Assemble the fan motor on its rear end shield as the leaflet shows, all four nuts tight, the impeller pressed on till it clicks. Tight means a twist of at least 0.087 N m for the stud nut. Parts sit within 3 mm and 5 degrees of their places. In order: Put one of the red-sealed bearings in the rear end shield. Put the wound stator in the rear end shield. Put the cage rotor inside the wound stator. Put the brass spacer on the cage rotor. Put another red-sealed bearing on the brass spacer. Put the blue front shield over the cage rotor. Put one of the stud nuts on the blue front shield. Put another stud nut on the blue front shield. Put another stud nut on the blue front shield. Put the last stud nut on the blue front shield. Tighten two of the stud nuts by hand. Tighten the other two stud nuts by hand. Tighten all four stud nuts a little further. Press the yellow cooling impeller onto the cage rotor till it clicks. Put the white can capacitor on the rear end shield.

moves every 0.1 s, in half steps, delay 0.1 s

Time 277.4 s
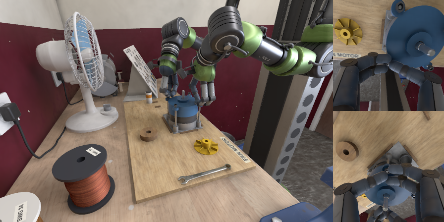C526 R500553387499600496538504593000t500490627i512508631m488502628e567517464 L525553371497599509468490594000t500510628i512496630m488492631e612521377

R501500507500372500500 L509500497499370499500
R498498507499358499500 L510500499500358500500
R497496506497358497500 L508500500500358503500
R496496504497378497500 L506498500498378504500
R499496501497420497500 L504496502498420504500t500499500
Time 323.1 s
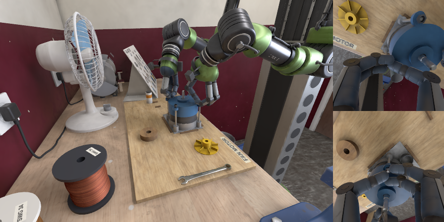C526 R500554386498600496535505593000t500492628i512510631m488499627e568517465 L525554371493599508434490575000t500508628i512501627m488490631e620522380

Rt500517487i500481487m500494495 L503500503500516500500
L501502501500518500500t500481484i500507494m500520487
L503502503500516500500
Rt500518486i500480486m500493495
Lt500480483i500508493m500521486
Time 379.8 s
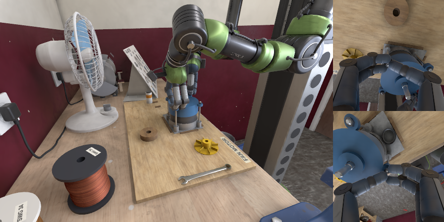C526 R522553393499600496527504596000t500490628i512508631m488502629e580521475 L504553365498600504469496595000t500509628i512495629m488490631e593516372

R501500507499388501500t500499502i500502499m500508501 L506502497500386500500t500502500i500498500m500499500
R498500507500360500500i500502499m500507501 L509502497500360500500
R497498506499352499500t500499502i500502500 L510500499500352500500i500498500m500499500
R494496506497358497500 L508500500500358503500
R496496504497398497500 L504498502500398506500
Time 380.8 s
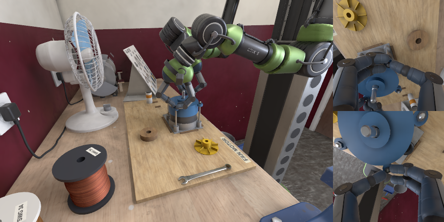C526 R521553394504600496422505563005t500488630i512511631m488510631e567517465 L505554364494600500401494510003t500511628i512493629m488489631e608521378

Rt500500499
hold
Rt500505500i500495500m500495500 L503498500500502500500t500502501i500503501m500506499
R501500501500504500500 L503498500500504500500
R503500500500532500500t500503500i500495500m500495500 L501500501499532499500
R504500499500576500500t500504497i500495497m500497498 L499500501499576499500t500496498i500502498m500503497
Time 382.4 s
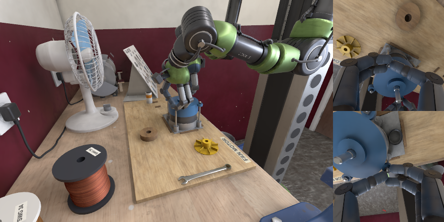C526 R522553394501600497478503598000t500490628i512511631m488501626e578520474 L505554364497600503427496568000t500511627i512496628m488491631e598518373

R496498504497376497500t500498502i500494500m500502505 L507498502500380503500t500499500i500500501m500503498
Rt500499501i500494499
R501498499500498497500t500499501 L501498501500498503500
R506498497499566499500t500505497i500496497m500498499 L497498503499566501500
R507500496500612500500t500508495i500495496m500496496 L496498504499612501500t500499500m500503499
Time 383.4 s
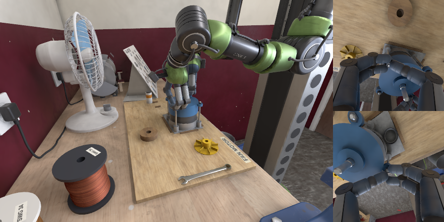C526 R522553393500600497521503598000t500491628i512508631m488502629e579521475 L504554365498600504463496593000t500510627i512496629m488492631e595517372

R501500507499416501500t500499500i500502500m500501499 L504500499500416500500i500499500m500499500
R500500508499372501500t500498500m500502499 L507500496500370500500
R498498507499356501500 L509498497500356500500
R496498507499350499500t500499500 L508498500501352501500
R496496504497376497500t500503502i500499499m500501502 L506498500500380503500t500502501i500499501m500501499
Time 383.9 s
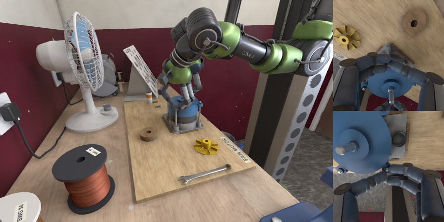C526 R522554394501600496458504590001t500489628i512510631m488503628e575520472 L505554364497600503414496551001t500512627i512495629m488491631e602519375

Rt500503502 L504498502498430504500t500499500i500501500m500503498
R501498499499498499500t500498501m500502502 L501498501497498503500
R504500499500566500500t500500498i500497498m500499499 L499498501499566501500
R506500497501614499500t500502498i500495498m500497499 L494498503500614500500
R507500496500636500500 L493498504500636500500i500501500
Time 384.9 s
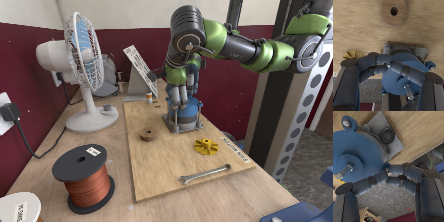C526 R522553393499600496527504596000t500491628i512509631m488502629e581521476 L504554365498600504470495595000t500511628i512497629m488492631e592516371

R498500507499372501500 L509498497500370500500
R497500508499356501500 L510498499501356501500
R496498507499350499500 L508498500500352503500
R496496504499376499500t500498502i500495500m500500502 L506498500500380503500t500499500i500501500m500502499
hold
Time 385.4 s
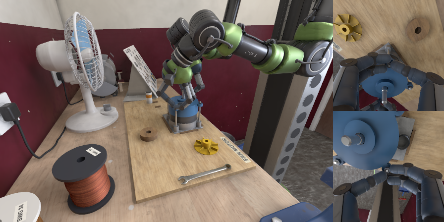C526 R521554394502600497439504579002t500489628i512511631m488504629e572519469 L505554364497600502405496531002t500512628i512496629m488491630e604520376

R501498499499496499500t500499501 L501498501500500503500
R506498497499566499500t500510494i500493495m500494496 L499498501499566501500t500498500i500501500m500504499
R507500496500612500500t500520484i500485489m500486489 L496498501499612501500t500498499i500502499m500504498
R507498496500636500500t500525476i500480484m500481484 L494498503499636501500t500497499m500504498
R506498494500644500500t500521481m500485488 L493500504501646501500t500497499i500503499m500505498
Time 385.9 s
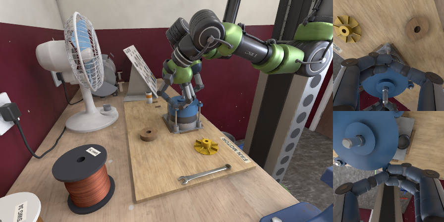C526 R521554394502600496459504591000t500492627i512508630m488498626e572519469 L505554364496600502415496552000t500511627i512497629m488491631e605520376

R503496494497646500500t500522481i500478484m500487490 L493500507501648501500t500497499
R501496499496594501500t500512492i500487493m500494496 L496498504503596500500t500498500i500501500m500503499
R503496503496500501500t500500501i500499500m500501500 L499500501503502500500t500501500i500499500m500501500
R501498507499418501500t500498500i500501500m500503500 L504500499501418499500i500497500m500499500
R500498508499372501500t500498500i500502500m500503500 L506500497500372500500i500498500
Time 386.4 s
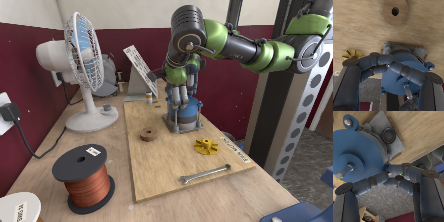C526 R522554393500600496517504598000t500491627i512508631m488497627e581521476 L504554365498600504459495591000t500511627i512499629m488491631e592516371

R498498507499356501500t500500499 L510500499500356500500
R496498507497352500500t500502500 L508498500500352503500
R496496504499376499500 L506498500498378504500
R496496501499424499500 L504498502498426504500
R500498500500466497500
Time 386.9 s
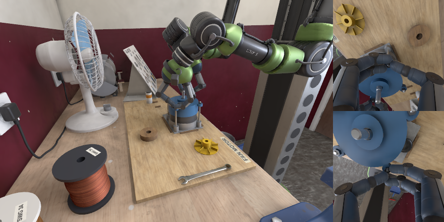C526 R521553394503600496428505569000t500491627i512510631m488500626e569518467 L505554364496600501402496517001t500511627i512497629m488490631e606520377

Lt500498500
L501498501t500497500
R501498501
Rt500501503m500504504 Lt500503502i500499502m500504500
R501498501500504500500t500502503 L501500501500502500500t500500501i500500501m500503498
R503500500500514500500 L501500501500512500500
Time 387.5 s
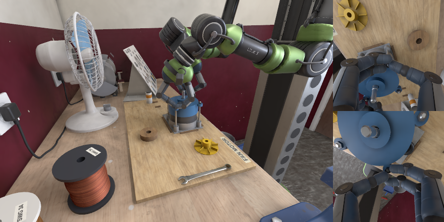C526 R521553394504600497422505563000t500492627i512511631m488500627e567517465 L505554364495600500401495509000t500510628i512497629m488490631e608520378

R503502500500554500500t500503498i500496498m500498500 L499500501500554500500t500497499i500502499m500502498
R504504499501598501500t500513489i500487492m500489493 L496498501500598500500
R506504497501630501500t500521479i500479485m500482486 L494498503500630500500
R504502496499642501500t500523476i500477483m500482485 L496498504501642501500
R503502497499646501500t500524477i500476484m500484488 L496498507501646501500
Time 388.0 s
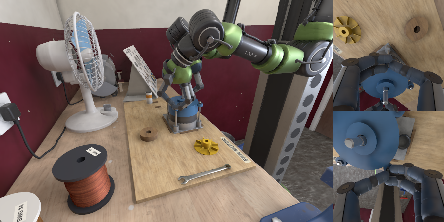C526 R521553394502600497459504591000t500493628i512511631m488498627e573519470 L505554364496600502415496553000t500510628i512498629m488491631e603519376

R503500497496630501500t500519484i500481489m500489492 L497498506503630500500t500499500m500502499
R501500501496550501500t500507496i500493497m500497498 L500498503503548500500m500501500
R504500507497456500500t500499500i500501500m500502500 L503498500501456499500t500501500i500499500m500499500
R501502510499390501500t500498500i500502500m500504500 L506500497500388500500t500502500i500498500m500498500
R500502511499360501500t500498500i500504500m500503499 L509500497500360500500
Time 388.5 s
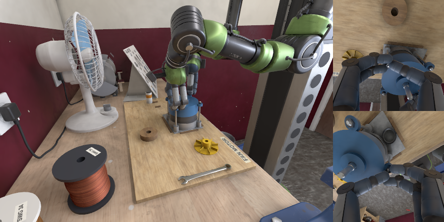C526 R522553393499600496518504598000t500492628i512511631m488497628e580521475 L504554365498600504460495592000t500510628i512498629m488491631e593516372

R497500508497352500500i500502500m500509501 L510500499499352501500
R494498506499358499500t500498502i500495500m500505504 L508498500500360503500t500502502i500499502m500505500
R494496503497402497500i500495500 L504498502498404504500
R499498501500460497500i500495500 L501498501498460504500i500500501m500505500
R503498500500534497500i500499500 L500500503499534501500t500497498i500502498m500502498
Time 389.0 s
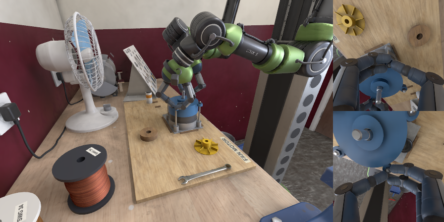C526 R521553394503600496428504569001t500490629i512510631m488504630e568517466 L505554364496600501402496518002t500513629i512496631m488492631e607520378

R507500499500592500500t500511493i500492495m500492495 L497500503500592500500i500502498
R507500496500628500500t500520483i500484489m500485488 L494500503500628500500t500496498i500503499m500502498
R509500495499642501500t500525475i500478483m500480483 L493498504501642501500
R506500494499646501500t500523477m500485487 L494498506501646501500t500498500m500503499
R503498494496630501500t500518485i500482488m500490492 L496498507503632500500t500499500m500502499
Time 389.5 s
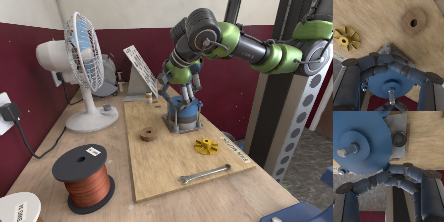C526 R522554393501600497479504598000t500493626i512509630m488497626e576520472 L505554364497600503428496569000t500511628i512498629m488492630e600518374

R501496501496548501500t500506497i500494497m500498499 L498498504503550500500t500500501i500499500m500501500
R503498506496456501500t500498502i500501501m500503502 L503498500503456500500t500501500m500499500
R501498510499388501500t500496501i500503500m500504501 L507498499500388500500t500502500i500498500m500499500
R501498510499360501500i500503500m500503500 L510500499500360500500i500498500
R496498507500352500500t500500501 L510500499500352500500
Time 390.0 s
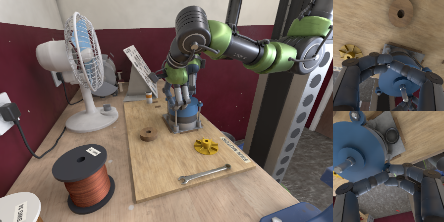C526 R522554393500600496499504600000t500491627i512510631m488498627e579521475 L504554364498600504444495582000t500512628i512498629m488491631e596517373

R493496504499358499500t500502502i500495500m500505504 L507498499500360503500t500501501i500499501m500505499
R496496501497402497500i500495500 L503498500498404504500t500498500i500502500m500503499
R500496500497460497500t500498501i500495500 L501498501498460504500t500498499
R503498500499534499500t500502498i500498498m500499500 L500498503499534501500t500497499
R506500497501592499500 L496498504500592500500m500503498
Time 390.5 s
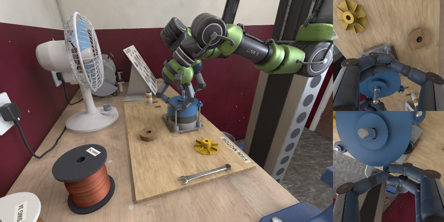C526 R521553394503600496425505566000t500491629i512510632m488503630e568517466 L505554364495600501401495514000t500512628i512498630m488492631e608520378

R507500496500628500500t500504499i500497498m500497499 L493498504500628500500
R507498496500642500500 L493498504501642501500i500501500
R506498494499646501500t500502500 L494498506501646501500
R503498494497630503500i500498499 L497498506501630501500m500503499
R503498497497548503500t500501499i500499499m500500499 L500498503501548501500m500501500
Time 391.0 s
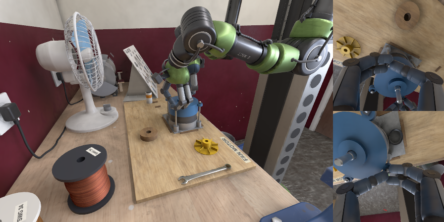C526 R522554393501600496501504600000t500491629i512509631m488502630e578521474 L504554365498600503446496584000t500511628i512499630m488492631e596517373

R501500504497454503500t500499500i500501500m500501500 L501500499501454499500t500501500i500499500m500499500
R501500507499388501500t500498500i500502500m500503500 L506500497501386499500t500502500i500498500m500498500
R498500507499362501500t500497500i500503500 L509500497500360500500
R497498506499354499500i500502500 L510500499499352501500i500498500m500499500
R494498506499358499500t500499501i500495500m500500501 L508498500500360503500t500502502i500498501m500505500
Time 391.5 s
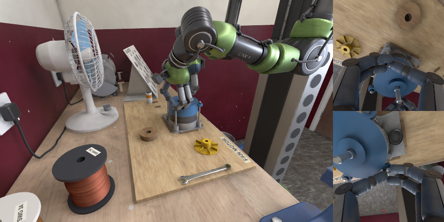C526 R522554394500600496478504597001t500490629i512511631m488504630e576520473 L505554364497600503427496569001t500512628i512498630m488491631e600518374

R496496504499402499500t500499501i500495500 L504498502498402504500t500499500i500502500m500503499
R499496501500460497500i500500499m500500501 L501498501498460504500
R504498499500534497500t500510493i500493494m500493495 L499500501500534503500t500497499i500503499
R506500497501592499500t500519484i500486489m500486489 L496500501500592500500m500503498
R507498496500628500500t500517487m500487491 L494498503500626500500
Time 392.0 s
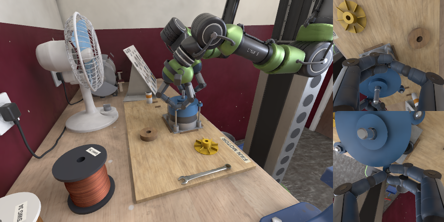C526 R521554394503600496430505571000t500490628i512510631m488503630e568518466 L505554364495600501402495520000t500512628i512499630m488492631e607520378

R506498497499642501500t500514490i500486491m500491494 L494498506500642503500
R506496497499646501500t500515489i500484490m500491494 L496498507501646501500i500501500
R504496496497630503500t500512491i500487492m500493495 L496498507501632501500m500502499
R504496502496548501500t500504497i500495497m500498498 L498496504501550501500i500501500m500501500
R506498506496456501500t500499500i500501500m500501500 L503498500501456499500t500501500i500499500m500499500
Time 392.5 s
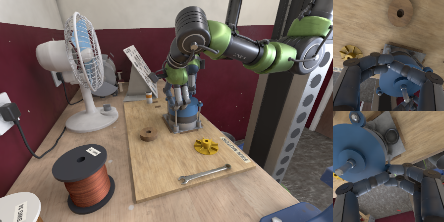C526 R521554393500600497520503598000t500493626i512510630m488497626e580521475 L504554365498600504463496593000t500511628i512500629m488493630e593516372

R504498510499390501500t500498500i500502500m500502500 L507498499501388499500t500503500i500497500m500498500
R503498509499362501500t500497500i500504500m500503500 L510498499500360500500t500504500i500495500m500496500
R498498507499352501500t500497500i500505500m500504500 L510498499499352501500t500505500i500494500m500495500
R493496504499358499500t500496502i500506500m500513502 L507498499500358503500t500506501i500488501m500494500
R494496503499400499500t500496503i500503500m500513503 L503498500500400506500m500496500
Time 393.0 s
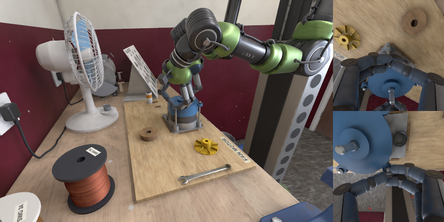C526 R522554394501600496457504590000t500489626i512513630m488501627e574519471 L505554364497600502414496551005t500515628i512496629m488489631e603519376

R497496500500448497500t500496503i500501500m500511503 L501498501498448504500t500501501
R501496501500482497500m500506502 Lt500498501
hold
R501498501
hold
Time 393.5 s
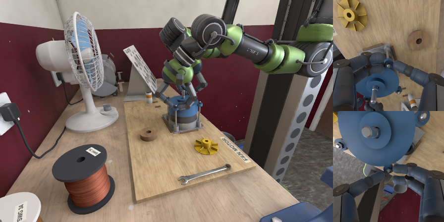C526 R521553394504600496422505563013t500485629i512516630m488514630e567517465 L505554364495600500401495509014t500517629i512486630m488486630e608521378

R500500503500502500500t500502499i500499500m500499500 L501500501500526500500t500498499i500502500m500501500
R498498504501508501500t500510494i500493497m500493497 L497498503500572500500t500490494i500508496m500507496
R498498504501510501500t500504501i500496501m500496501 L496498501500588500500t500484489i500513493m500513494
R500498503500508500500t500499501i500500501m500500501 L496496501501564501500t500478482i500518488m500518489
Rt500505498i500495498m500495498 L499496501501530501500t500480483i500516490m500518489
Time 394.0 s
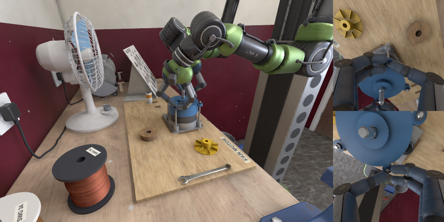C526 R521553395504600497424505565003t500490626i512511629m488510629e567517465 L505554364496600501408495539002t500510626i512492627m488490628e605520377

Rt500515489i500487492m500487492 Lt500482486i500509496m500517490
R503500500500502500500t500514491i500488494m500488494 Lt500481485i500507498m500520489
R501500501501504501500t500513491 L503498497500502500500t500480483i500507496m500521487
R501500501501530501500t500513491i500489495 L501498499500520500500t500479482i500509495m500523486
R503500500500574500500t500514491i500488495m500497499 L501500499500550500500t500478481m500523485
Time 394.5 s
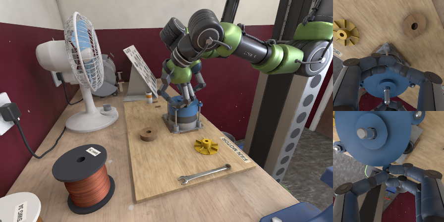C526 R521553395504600497426505567000t500491627i512510628m488501625e568517466 L505554365495600503414495551000t500508626i512502624m488489629e604519376

R504500499500612500500t500515490i500488494 L500498500500576500500
R504500496499632501500i500487493m500496498 L499500501500592500500m500524485
R504500496499640501500t500516489m500495498 L499500501500598500500i500508494m500524484
R502502496499640501500t500516488i500486492m500495497 L499500501500598500500
R500500497497590503500t500509495i500492497m500498499 L500500500500554500500t500488491i500504497m500513493
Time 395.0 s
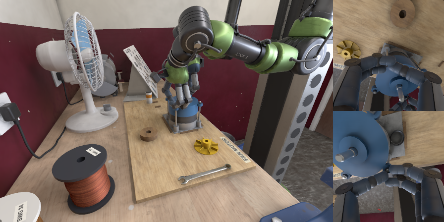C526 R521553394501600496492504600000t500491628i512510629m488500626e577520473 L504554365497600504452495587000t500508626i512503624m488489630e595517372

R500502503499498501500t500500499i500499500m500501500 L502500496500476500500t500499500i500501500m500501500
R500502508499416501500t500499500i500501500m500502500 L503500494500406500500t500501500i500499500m500499500
R498502510499370499500 L504500493500366500500
R497500508499354499500i500501500 L509500495500352500500t500498499
R496500507499350499500i500499500 L511498497501350501500t500500501i500492502m500501500
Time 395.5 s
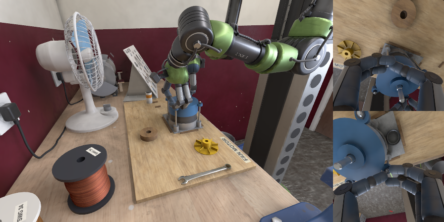C526 R521553394500600496489504599000t500490628i512510629m488501626e577520474 L504554365497600503436496577000t500509626i512502625m488489630e598518373

R497498506499378499500t500498502i500497502m500503505 L508498500500378503500t500504503i500494506m500504501
R500498503497428497500 L506498503500428506500
R501500501500496497500i500496501 L501500501498496504500m500504501
R504500499499566499500t500503498i500498498m500499500 L497500503499566501500t500496498i500501499m500503498
R506500497500614500500m500499499 L494500503500612500500t500484489i500510493m500511493
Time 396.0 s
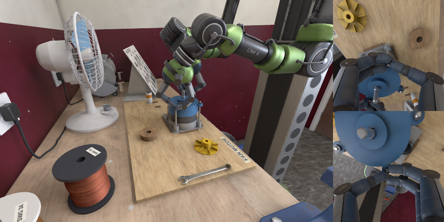C526 R520553395503600497426505568001t500488629i512508631m488504630e568517466 L506554364495600501401495516002t500513629i512496630m488491631e608520378

R507500496500636500500t500505498i500497498m500498499 L493498504500636500500t500476479i500517486m500518486
R506498494499644501500t500502500 L494498506501644501500t500478480i500516488m500520485
R504498493499646501500t500503500 L496498507501648501500t500477480i500513490m500522484
R502498496497594503500t500501499i500498499 L498496504501596501500t500488491i500506496m500513493
R500500500497500503500t500500499i500500499m500501500 L501498501503502500500t500500501i500498500m500501500
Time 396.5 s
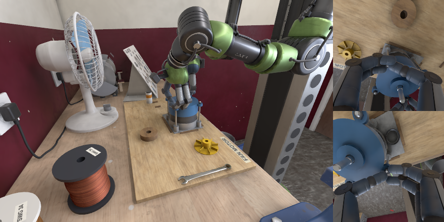C526 R521553394500600497512503599000t500489628i512508631m488502629e579521475 L504554365498600503455496589000t500508626i512504625m488490630e594517372

R500500506499416501500t500498499i500502499m500502500 L504498496503416500500t500502500i500496500m500499500
R500500508499370501500 L507498496501370501500t500502500i500497500
R498498507497354500500m500502500 L509500497500356500500t500499500
R496498504497350497500 L508498500499352501500t500499501i500493502
R496496504497378497500t500498502i500496501m500500501 L506498500500380503500t500503503i500496505m500505500
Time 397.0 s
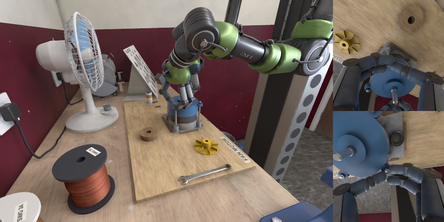C526 R521554395501600497467503594002t500488628i512510630m488504629e575520472 L505554364497600503420496560000t500510627i512500626m488489630e601519375

L504498502500430506500m500505500
R503498500499498499500 L503500500498498504500
R506498497501566499500t500503498i500497498m500498499 L500500503499566501500t500495497i500502498m500504497
R507500496501612499500t500512492i500491494m500492495 L494500503499612499500t500484488i500510492m500511492
R506498494500636500500t500519485i500485489m500486490 L493500504500638500500t500478482i500515488m500516488
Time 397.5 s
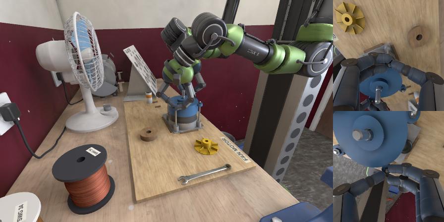C526 R521554395503600496435505576002t500486629i512508631m488504630e569518467 L506554364495600501404495527001t500512629i512496630m488492631e607520377

R506498494499644501500t500520483i500482486m500485488 L493498504501646501500t500481485i500512491
R503496494497646503500t500519484m500488491 L494498506501648501500i500509494m500519488
R503496497497594503500t500510493i500490494m500496497 L498496504501594501500t500490494i500504497m500510495
R503496503497502503500t500499500i500500501m500503501 L500498500501502501500t500501500i500499500m500501500
R504496507499418501500t500497501i500501500m500504502 L503498497501418501500t500502500i500497500m500499500
